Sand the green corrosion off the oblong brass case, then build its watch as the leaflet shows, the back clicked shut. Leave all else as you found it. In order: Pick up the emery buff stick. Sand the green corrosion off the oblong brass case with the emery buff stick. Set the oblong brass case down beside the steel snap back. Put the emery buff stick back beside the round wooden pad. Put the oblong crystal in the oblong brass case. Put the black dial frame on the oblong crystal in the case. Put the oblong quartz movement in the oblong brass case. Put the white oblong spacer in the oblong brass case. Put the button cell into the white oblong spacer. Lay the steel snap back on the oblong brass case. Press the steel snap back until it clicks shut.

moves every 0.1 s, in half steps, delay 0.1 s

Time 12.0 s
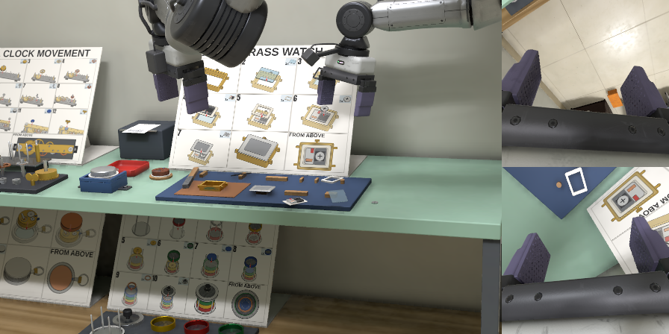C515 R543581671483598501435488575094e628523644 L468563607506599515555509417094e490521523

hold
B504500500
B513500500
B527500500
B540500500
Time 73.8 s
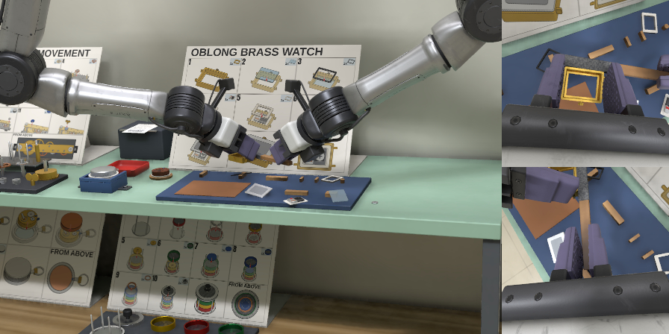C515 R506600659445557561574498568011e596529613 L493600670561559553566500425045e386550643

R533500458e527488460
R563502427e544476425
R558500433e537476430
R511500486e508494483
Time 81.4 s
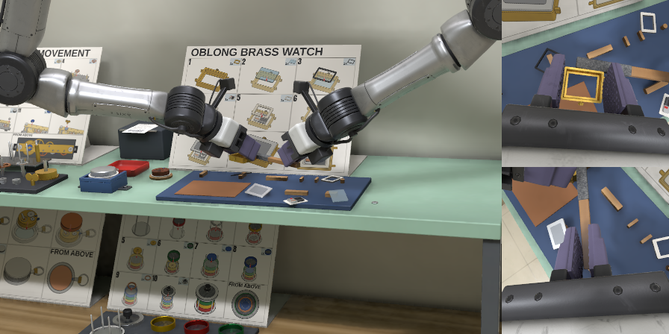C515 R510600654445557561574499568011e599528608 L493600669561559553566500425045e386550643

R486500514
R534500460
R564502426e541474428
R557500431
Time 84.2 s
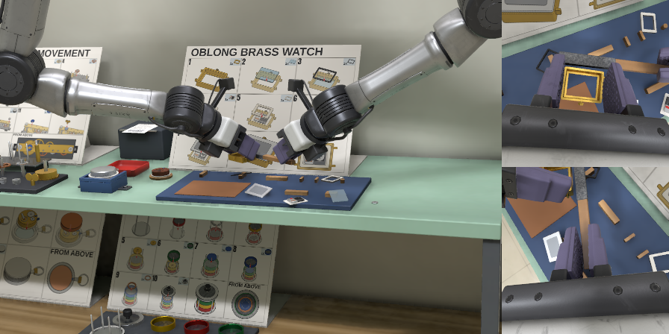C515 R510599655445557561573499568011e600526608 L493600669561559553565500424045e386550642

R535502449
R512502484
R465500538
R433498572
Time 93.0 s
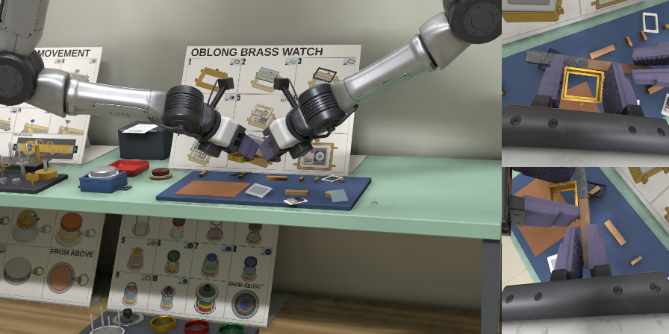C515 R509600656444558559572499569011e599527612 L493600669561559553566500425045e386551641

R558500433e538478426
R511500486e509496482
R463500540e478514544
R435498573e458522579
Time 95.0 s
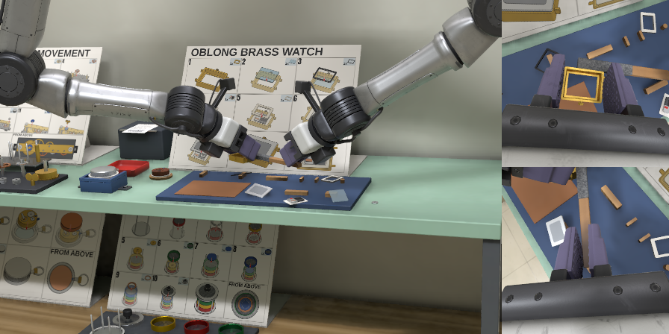C515 R511600653444557560572499569011e601526606 L493600669561559553566500425045e387551641

R502500565492498494500
R521500573484500488500 L504500498504500495500
R515500581479500481500 L501498498507500491500
R505498575481500482500 L496498499511500486500
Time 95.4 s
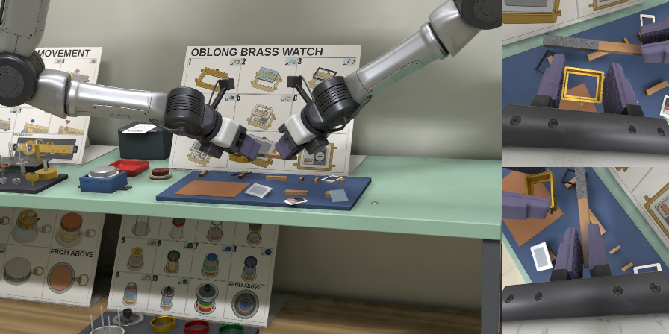C515 R513600668449567553572500570011e599520626 L494600669563555555566500425045e386551640

R504500554487502487500e478456589 L494498498512500484500
R503502522492502494500 L498500493511500486500
R502500507 L499500494510500490500
hold
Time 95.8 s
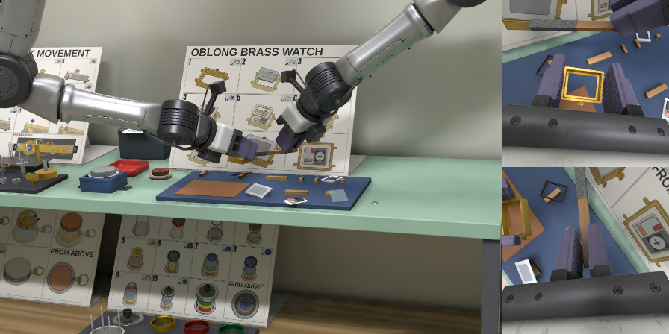C515 R513600675453573549572500569011e596514638 L493599669567544559566500425045e385551634

L500500500501500498500
hold
hold
R498500483505500504500 L500500500496500505500
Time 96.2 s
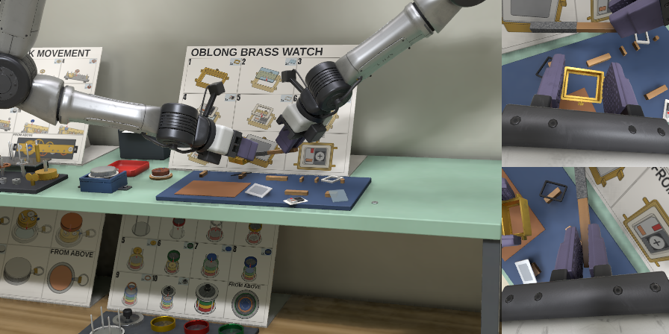C515 R513600675453573549572500569011e596514638 L493599669568544559566500425045e385551633

R496500463509500507500 L502500501493500509500
R491500440516500512500 L502500501487500513500
R492500430518500516500 L503502500486500514500
R493500431518500516500 L502502501489500514500
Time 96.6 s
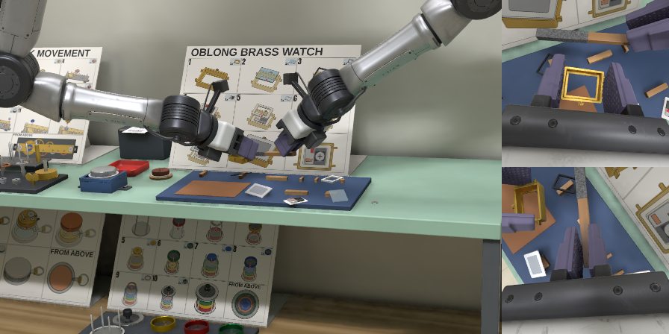C515 R512600663446563556572500569011e600521622 L493600669563555555566500425045e386551638

R493500444514500511500 L503502500491500511500
R488498463508500506500
R487498474 L500500503
R513500461502500501500
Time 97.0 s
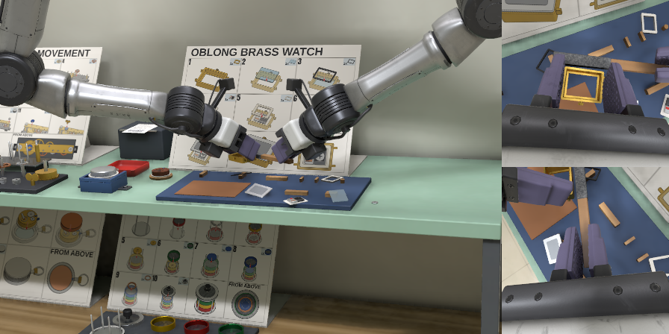C515 R510599655445558560573499569011e600526609 L493600669561559553566500425045e387551640

R535502449e524486450
R512502481e507494491
R465500538e478512547 L502498501500500500500
R432498574e458522579
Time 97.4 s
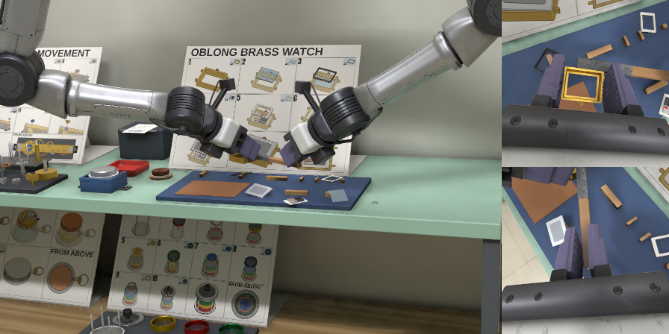C515 R509600656444557560573499569011e601526607 L493600669561559553566500425045e387551640

R438498566
R487500513
R535502459
R564502426
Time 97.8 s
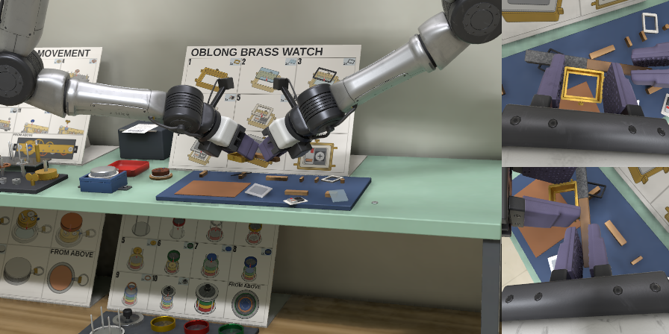C515 R507600658445558560573498569011e598527612 L493600669561559553566500425045e386551640

R556500432
R511500486
R463500540e479512550
R435498573e460520583
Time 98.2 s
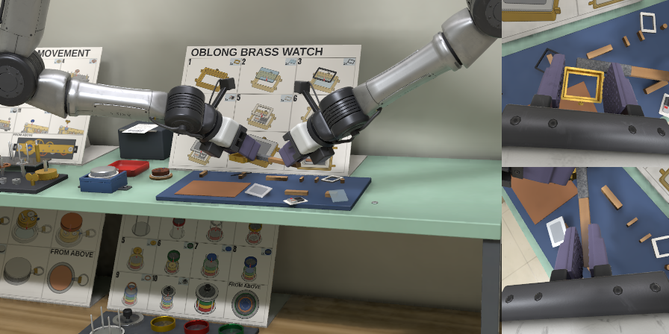C515 R511600653444557560573499569011e601526607 L493600669561559553566500425045e386551640

R441498565e459516575
R487500513e491502518
R535500459e525488459
R564502426e545478423 L504502498
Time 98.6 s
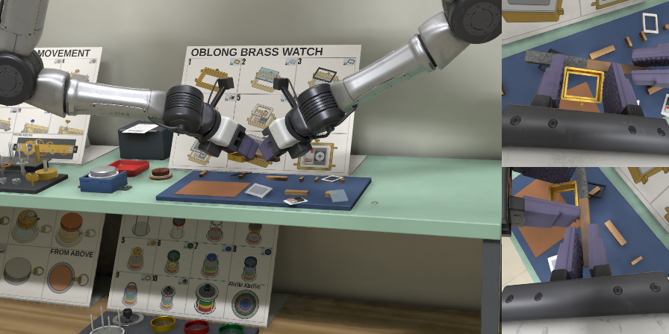C515 R507599658444558560573499569011e598527612 L493600669561559553566500425045e386551640

R558500433
R510500485
R462500539
R433500572
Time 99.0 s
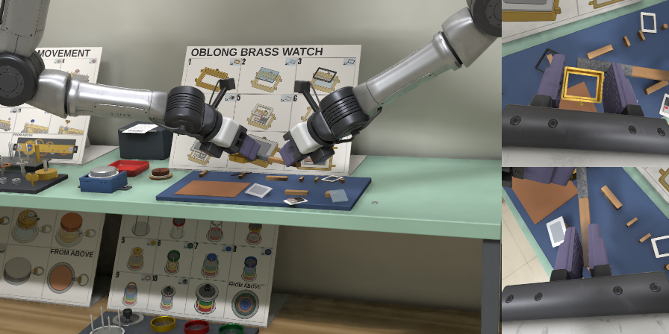C515 R511600653445558560573499568011e601526607 L493600669561559553566500425045e386551641

R441500565
R486498514
R534500460e526486464
R563502427e544476431
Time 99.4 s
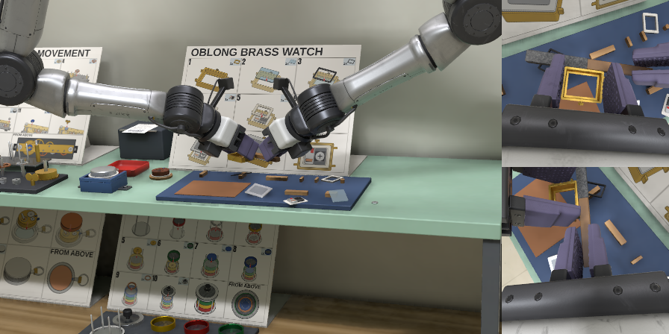C515 R507599658444558560573499569011e598527611 L493600669561559553566500425045e386551640

R558500433
R511500486
R462500539
R433498572
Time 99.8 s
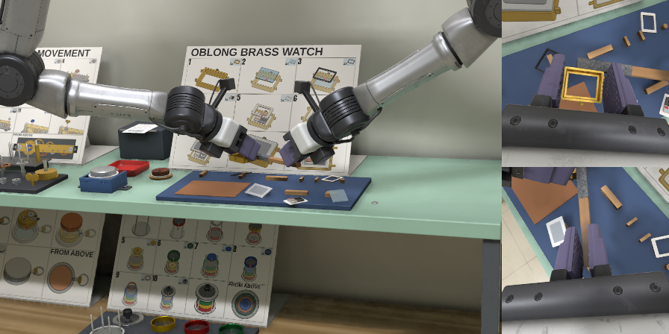C515 R511600653445558560573499568011e601526607 L493600669561559553566500425045e386551641

R441498565
R487500513
R534500460e524486463
R563502427e543476429
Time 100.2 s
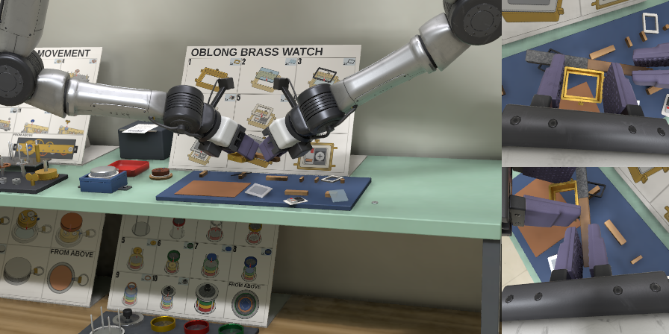C515 R509599656444558560572499569011e598527611 L493600669561559553566500425045e386551640

R558500433e539476431
R511500486
R461500540
R435500573
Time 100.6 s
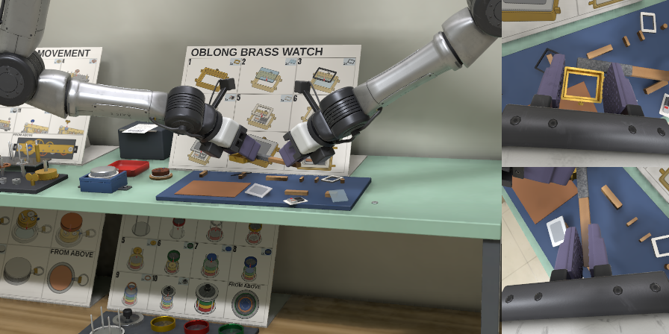C515 R511600653445558560573499568011e601526607 L493600669561559553566500425045e387551641

R441500565
R487498513
R534498460
R563502427e543478429
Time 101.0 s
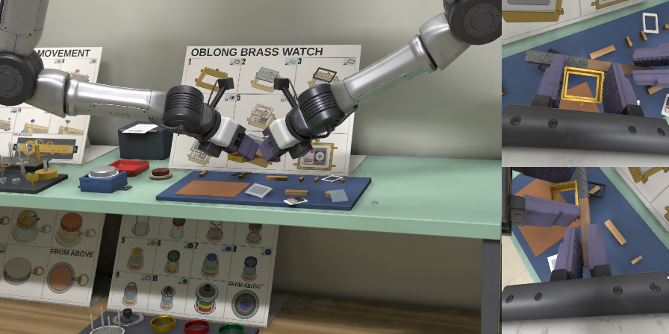C515 R507599658445558560573499569011e598528611 L493600669561559553566500425045e386551640

R556502432
R511500486
R469500539
R471498566497496498500
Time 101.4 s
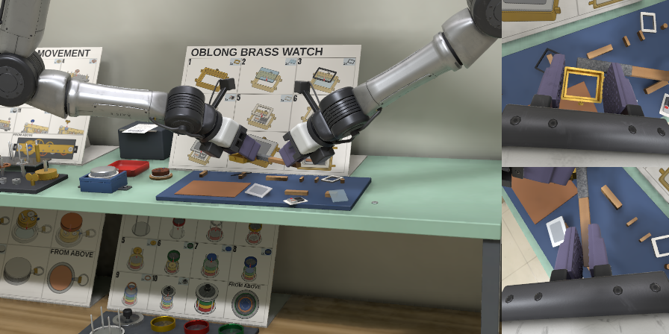C515 R510600655444558560573499569011e601526606 L493600669561559553566500425045e386551641

R502500565492498494500
R523500571484500488500 L502500497504500495500
R515500581479500481500e487446627 L500498497507500491500
R505498575481500482500e479444624 L496498499511500486500
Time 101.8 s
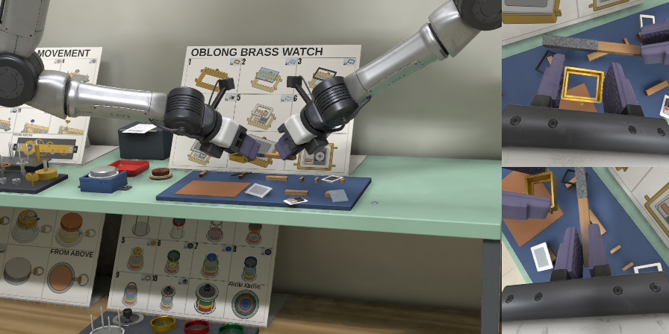C515 R513600668449567553572500569011e599520625 L494600669563555555566500425045e386551639

R504500554487500487500e478454592 L496498502514500486500
R504502524492500494500e486474550 L498500493511500486500
R504500508e495490519 L498500496509500489500
Re500498503
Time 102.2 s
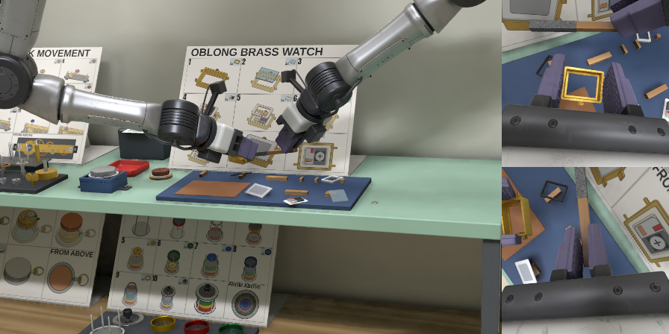C515 R513600675453573549572500569011e596514638 L493599669568544559566500425045e385551633

hold
hold
L479494494499496502500
L457488489498494503500
